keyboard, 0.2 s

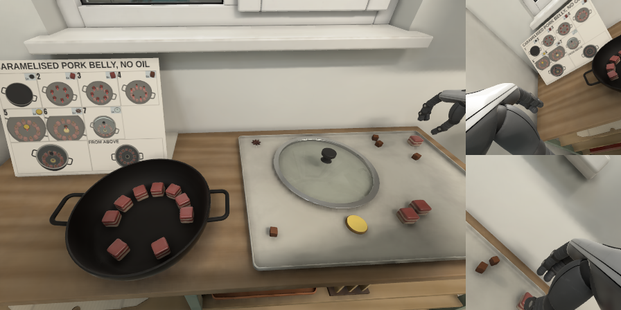R 564 333 513, -3 98 20, -6 -20 98, 38, tips 15 20 125, 21 73 126, 4 74 125. L -414 174 16, 0 100 0, 43 0 -90, 96, tips 15 12 123, 21 -106 124, 4 -106 125. Base. Head -26 42. Camera 438, 0 66 75, 100 0 0

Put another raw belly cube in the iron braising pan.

R> d20 f12 w5 e1 x1
